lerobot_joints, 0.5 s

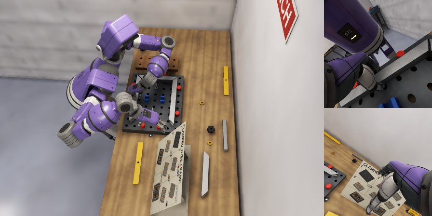R joints 92 108 -27 125 -76 82 -155, 346 -381 367, 0 0 -100, 100 0 0, 96, tips 15 -12 123, 21 106 124, 4 106 125, -13 107 122. L joints 100 20 -97 129 103 -78 -73, 180 1 67, 1 -2 -100, 100 0 1, 28, tips 16 -25 125, 24 -68 125, 7 -68 125, -10 -43 56. Torso joints 404. Base. Camera 491 -1074 1529, -8 56 -82, 99 10 -2
{"right_j1.pos": 92.2, "right_j2.pos": 108.4, "right_j3.pos": -27.0, "right_j4.pos": 124.7, "right_j5.pos": -75.8, "right_j6.pos": 81.8, "right_j7.pos": -154.8, "right_grip.pos": 100, "right_thumb_x.pos": 14.9, "right_thumb_y.pos": -12.0, "right_thumb_z.pos": 123.1, "right_index_x.pos": 21.1, "right_index_y.pos": 105.7, "right_index_z.pos": 124.2, "right_middle_x.pos": 4.0, "right_middle_y.pos": 106.3, "right_middle_z.pos": 125.3, "right_ring_x.pos": -12.5, "right_ring_y.pos": 106.7, "right_ring_z.pos": 121.6, "left_j1.pos": 99.8, "left_j2.pos": 19.7, "left_j3.pos": -96.5, "left_j4.pos": 129.2, "left_j5.pos": 103.0, "left_j6.pos": -78.2, "left_j7.pos": -73.4, "left_grip.pos": 29, "left_thumb_x.pos": 15.5, "left_thumb_y.pos": -24.8, "left_thumb_z.pos": 124.5, "left_index_x.pos": 24.3, "left_index_y.pos": -67.7, "left_index_z.pos": 125.5, "left_middle_x.pos": 6.7, "left_middle_y.pos": -67.8, "left_middle_z.pos": 125.3, "left_ring_x.pos": -10.5, "left_ring_y.pos": -43.3, "left_ring_z.pos": 55.9, "t1.pos": 404.0, "forward.pos": 0.0, "left.pos": 0.0, "turn_left.pos": 0.0}

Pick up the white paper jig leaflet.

{"right_j1.pos": 92.2, "right_j2.pos": 108.5, "right_j3.pos": -27.4, "right_j4.pos": 124.8, "right_j5.pos": -75.9, "right_j6.pos": 81.5, "right_j7.pos": -154.8, "right_grip.pos": 100, "right_thumb_x.pos": 14.9, "right_thumb_y.pos": -12.0, "right_thumb_z.pos": 123.1, "right_index_x.pos": 21.1, "right_index_y.pos": 105.6, "right_index_z.pos": 124.3, "right_middle_x.pos": 3.9, "right_middle_y.pos": 106.3, "right_middle_z.pos": 125.3, "right_ring_x.pos": -12.6, "right_ring_y.pos": 106.7, "right_ring_z.pos": 121.6, "left_j1.pos": 108.3, "left_j2.pos": 23.1, "left_j3.pos": -87.9, "left_j4.pos": 131.4, "left_j5.pos": 111.8, "left_j6.pos": -76.6, "left_j7.pos": -60.3, "left_grip.pos": 45, "left_thumb_x.pos": 15.5, "left_thumb_y.pos": -17.5, "left_thumb_z.pos": 124.5, "left_index_x.pos": 24.3, "left_index_y.pos": -75.7, "left_index_z.pos": 125.5, "left_middle_x.pos": 6.7, "left_middle_y.pos": -75.9, "left_middle_z.pos": 125.2, "left_ring_x.pos": -9.5, "left_ring_y.pos": -40.3, "left_ring_z.pos": 62.9, "t1.pos": 405.3, "forward.pos": 0.0, "left.pos": 0.0, "turn_left.pos": 0.0}
